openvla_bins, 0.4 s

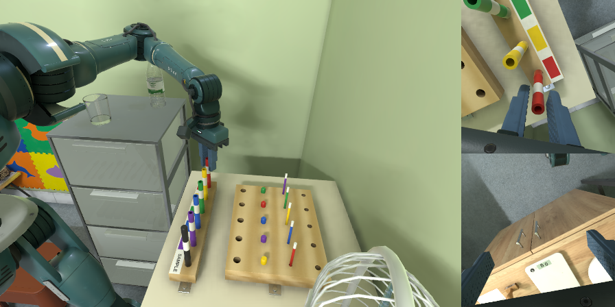R -316 180 27, -2 84 54, 38 -50 78, 110. L -60 28 715, -1 84 54, -70 -39 60, 22. Base. Camera 483, 2 -84 -54

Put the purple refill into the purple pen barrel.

128 128 128 128 128 128 255 128 128 127 129 128 129 65 128 128 128
